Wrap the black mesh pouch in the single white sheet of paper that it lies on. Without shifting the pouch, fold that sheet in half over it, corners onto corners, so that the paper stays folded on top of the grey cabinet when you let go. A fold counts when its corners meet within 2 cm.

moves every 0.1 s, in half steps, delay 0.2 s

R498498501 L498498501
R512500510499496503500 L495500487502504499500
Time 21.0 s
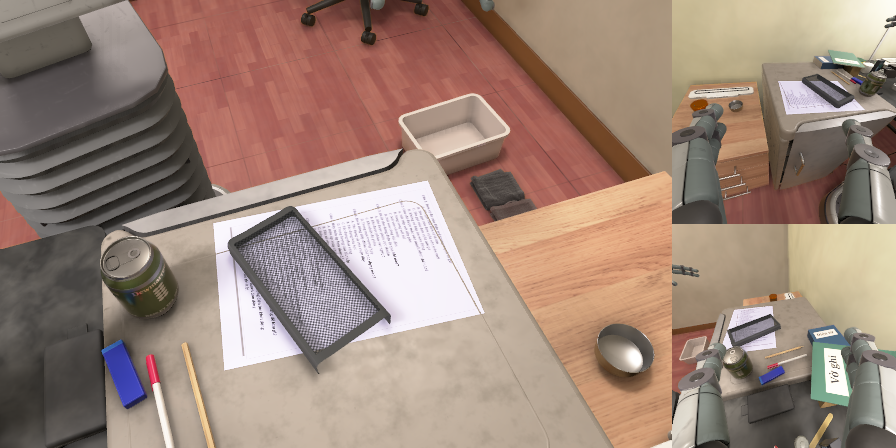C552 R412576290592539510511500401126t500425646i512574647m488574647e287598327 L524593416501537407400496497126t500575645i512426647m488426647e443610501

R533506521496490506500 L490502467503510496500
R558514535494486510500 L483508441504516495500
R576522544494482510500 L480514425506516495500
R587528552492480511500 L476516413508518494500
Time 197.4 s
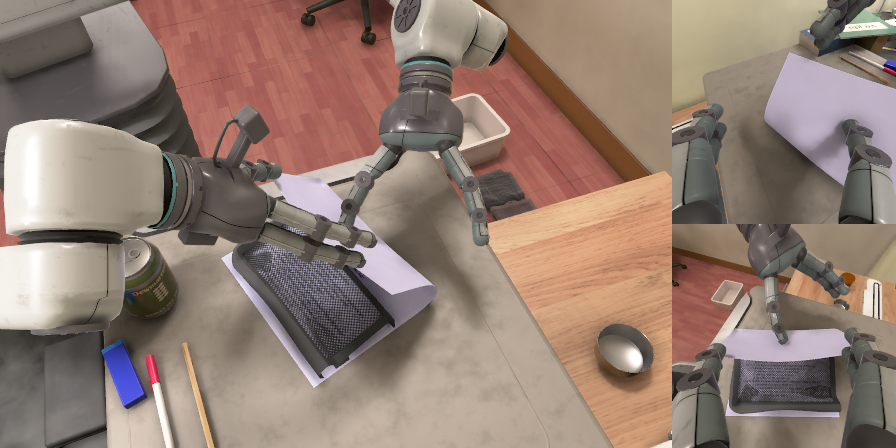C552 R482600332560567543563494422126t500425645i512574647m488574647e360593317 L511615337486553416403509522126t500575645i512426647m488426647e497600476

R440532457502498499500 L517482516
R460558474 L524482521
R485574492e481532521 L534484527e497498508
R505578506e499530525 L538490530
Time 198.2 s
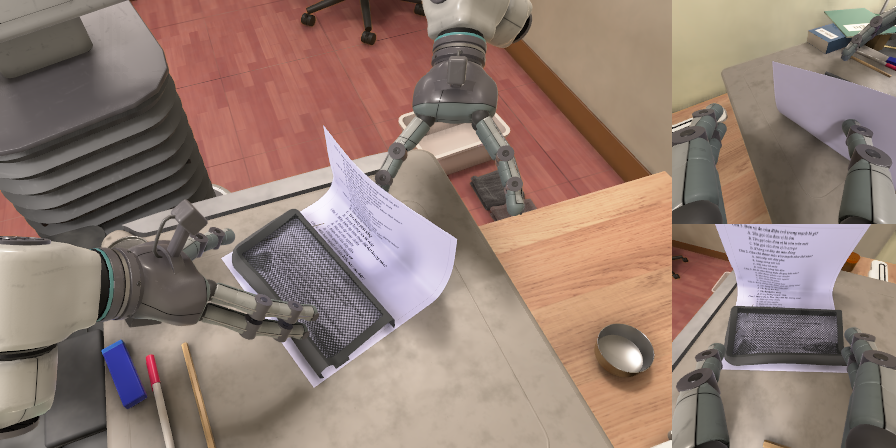C552 R469616322560567544563494423126t500425645i512574647m488574646e345600317 L520612344486553417403509522126t500575645i512426647m488426647e496598480

L496496502
hold
hold
hold
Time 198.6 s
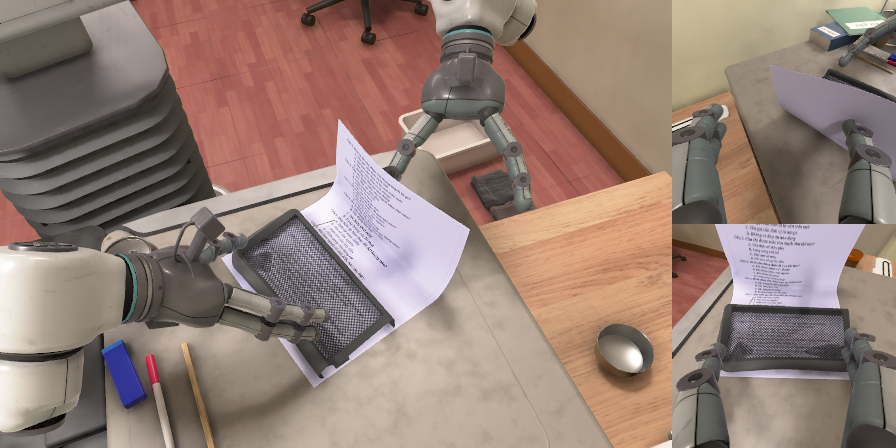C552 R472621324560567544563494423126t500425645i512574647m488574647e346601319 L523612346486553416403509522126t500575645i512426647m488426647e496598480

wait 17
R507494470496500497500 L510510511
R518494439494500496500 L521526519
R525502422 L523542518
R524516432 L513550512
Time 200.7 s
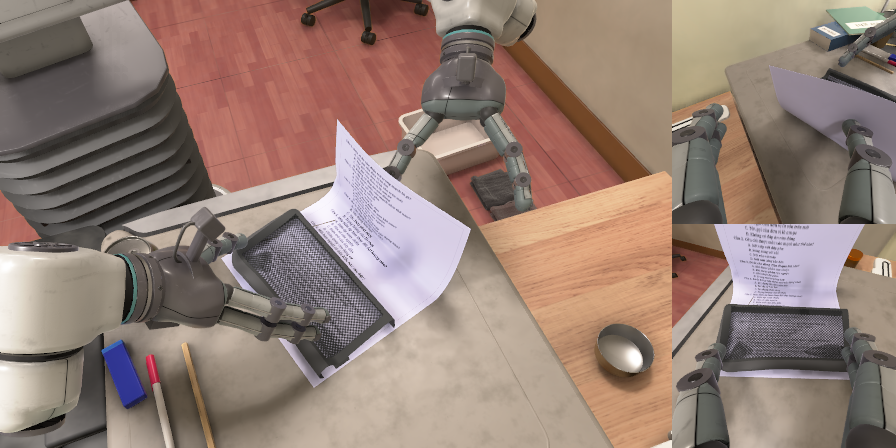C552 R472621323560567543563493423126t500425645i512574647m488574647e347601318 L524613346486553416403509522126t500575645i512426647m488426647e495598481

R517528449 L502554504
R511532469 L493550499
R505530484 L487538493
R501522493 L482526491
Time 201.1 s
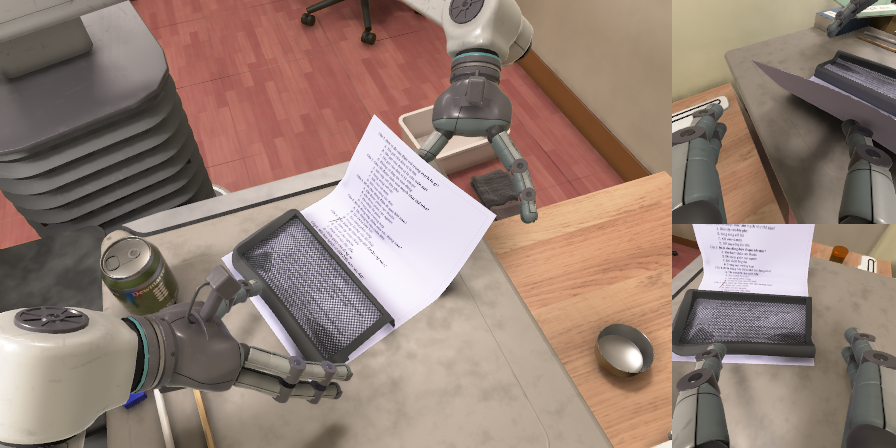C552 R477623309561567542563491423126t500425645i512574647m488574647e354596317 L527622349486553417403509522126t500575645i512426647m488426647e492602481

R499518498 L484510490
R498514501 L485504492
L490498494
L492498497
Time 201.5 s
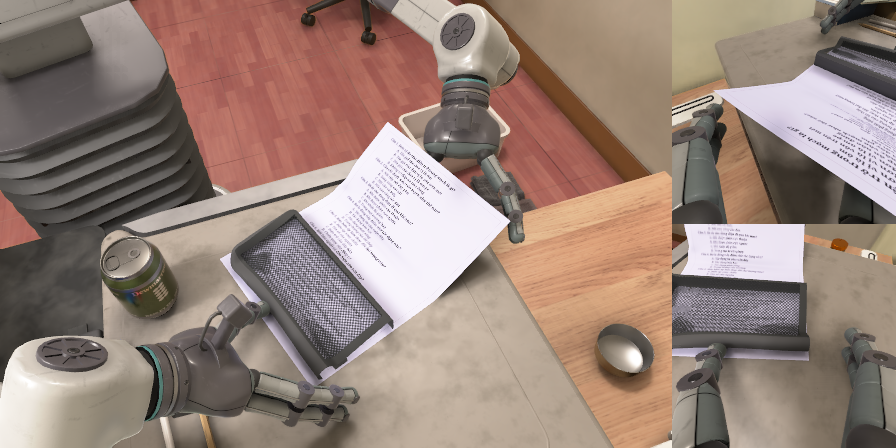C552 R478629306561567542563491423126t500425645i512574647m488574647e356597318 L525630347486553416403509522126t500575645i512426647m488426647e490604480

hold
hold
hold
hold
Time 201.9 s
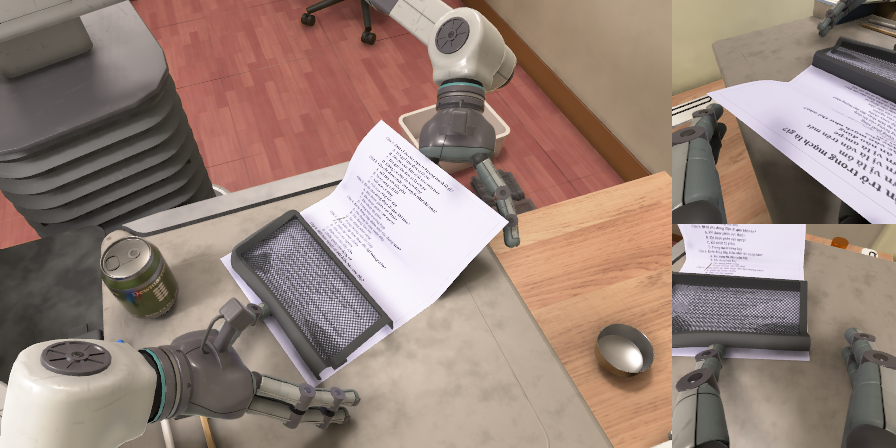C552 R478630306561567542563492423126t500425645i512574647m488574647e356597318 L524630346486553416403509522126t500575645i512426647m488426647e490604480

R494486501497502499500 L504494503500502500500
R489470505 L513492507
R481446525498502496500 L527488518500502500500
R475436553501502497500 L538488530
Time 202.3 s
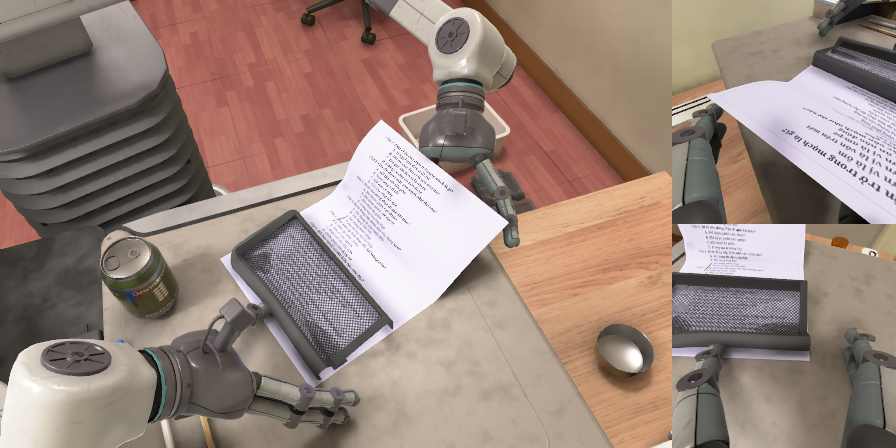C552 R478630306561567542563492422126t500425645i512574647m488574647e356597318 L524630346486553417403509522126t500575645i512426647m488426647e490604479

R488446582507500496500e481522512 L546486537
R511464600514500493500 L548484536
R540480605512500494500 L541484531
R558488596 L530486523
